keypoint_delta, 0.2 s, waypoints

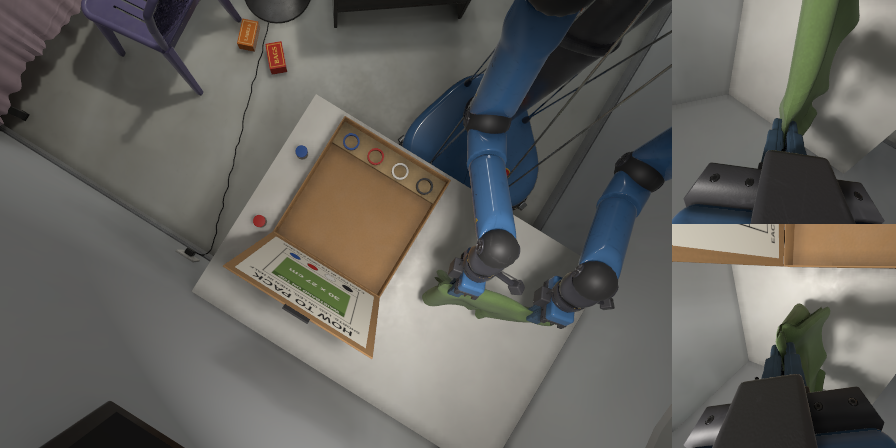R 278 1121 -93, -14 90 -41, 29 43 85, 8. L 459 1120 -154, -15 90 -41, 29 44 85, 8. Base. Camera 1445, 0 100 5, 100 0 0

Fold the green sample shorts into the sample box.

R496500502502502503500498495 L496499502500498495502502503 B499456478
